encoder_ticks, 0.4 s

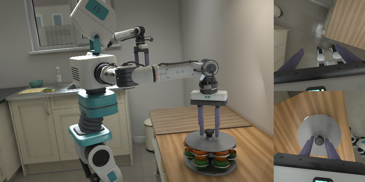R joints 68 104 -68 76 95 -92 118, 263 -697 990, 0 0 -100, -58 82 0, 45. L joints 126 27 -99 91 -58 97 -116, 428 103 1166, 0 0 -100, 0 -100 0, 128. Torso joints 386. Base. Camera -367 -1338 1373, 44 87 -22, 88 -47 -8
2820,3227,1275,2915,3130,1006,3394,45,3481,2351,926,3085,1389,3156,730,128,386,0,0,2048

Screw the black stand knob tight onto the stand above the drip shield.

2831,3226,1269,2918,3123,1003,2841,45,3482,2351,926,3084,1389,3157,729,128,385,0,0,2048
